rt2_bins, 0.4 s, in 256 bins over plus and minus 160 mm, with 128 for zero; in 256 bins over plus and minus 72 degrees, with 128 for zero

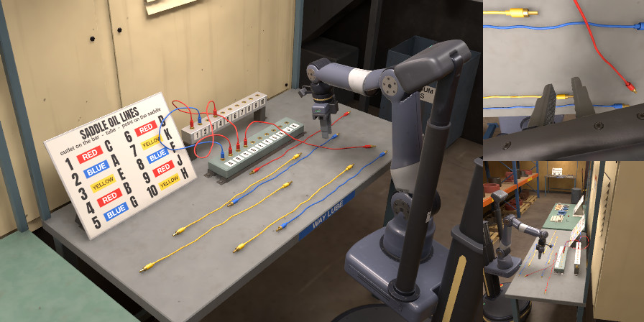R 468 -23 965, -17 -8 -98, 48 -88 -1, 24. Base. Camera -729 1206 1937, 68 -49 -54, -59 -81 0

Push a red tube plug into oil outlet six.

0 122 51 111 108 161 154 198 128 128 128
